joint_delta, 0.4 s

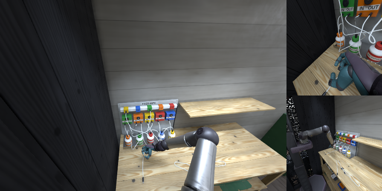R joints 41 77 36 93 29 27 -61, 509 74 157, -39 59 -71, 90 40 -17, 13, tips 17 27 107, 17 66 108, 7 44 74, -10 40 66, -22 39 60. Torso joints 916. Base. Camera 34 141 1010, 87 -11 -47, -13 -99 0

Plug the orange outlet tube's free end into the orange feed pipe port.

R462547479436404606412501t500499500i500500500m500500500r500500500l500500500 B500500500
